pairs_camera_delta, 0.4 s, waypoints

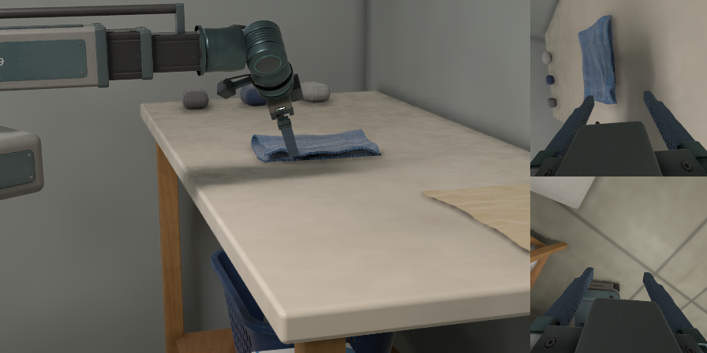R -199 250 571, 1 97 24, -70 18 -69, 80. L 41 -84 1575, 18 48 86, 17 84 -51, 80. Camera 1264, -2 -97 -24

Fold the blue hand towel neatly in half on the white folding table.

done
